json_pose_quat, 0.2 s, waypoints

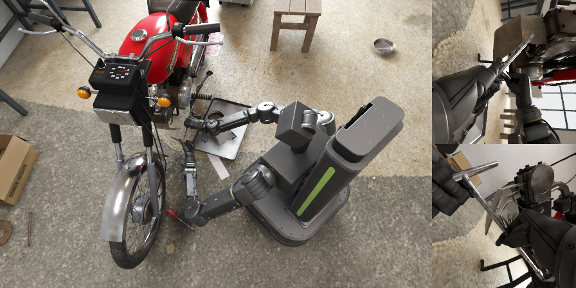R 657 177 230, 62 11 -77, 63 51 58, 0, tips 9 46 98, 18 24 96, 6 38 49, -8 36 47, -18 35 43. L 559 204 247, 28 -84 46, -91 -7 42, 0, tips 47 -88 60, 19 -40 48, 5 -38 44, -10 -36 39, -23 -32 41. Base. Camera -157 516 1551, 40 -26 -88, -65 -76 -7
{"right": {"position": [0.657, 0.177, 0.230], "rotation": [0.263, 0.449, 0.828, 0.209], "gripper": 0.000, "thumb": [0.009, 0.046, 0.098], "index": [0.018, 0.024, 0.096], "middle": [0.006, 0.038, 0.049], "ring": [-0.008, 0.036, 0.047], "little": [-0.018, 0.035, 0.043]}, "left": {"position": [0.559, 0.204, 0.247], "rotation": [0.653, 0.482, -0.192, 0.552], "gripper": 0.000, "thumb": [0.047, -0.088, 0.060], "index": [0.019, -0.040, 0.048], "middle": [0.005, -0.038, 0.044], "ring": [-0.010, -0.036, 0.039], "little": [-0.023, -0.032, 0.041]}, "base": [0.000, 0.000, 0.000]}

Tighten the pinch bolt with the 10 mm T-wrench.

{"right": {"position": [0.656, 0.175, 0.235], "rotation": [0.258, 0.445, 0.831, 0.211], "thumb": [0.017, 0.080, 0.070], "index": [0.023, 0.005, 0.077], "middle": [0.006, 0.038, 0.052]}, "left": {"position": [0.557, 0.201, 0.248], "rotation": [0.624, 0.476, -0.257, 0.563], "thumb": [0.054, -0.081, 0.067], "index": [0.019, -0.041, 0.046], "middle": [0.005, -0.040, 0.043], "ring": [-0.010, -0.038, 0.039], "little": [-0.025, -0.037, 0.038]}}
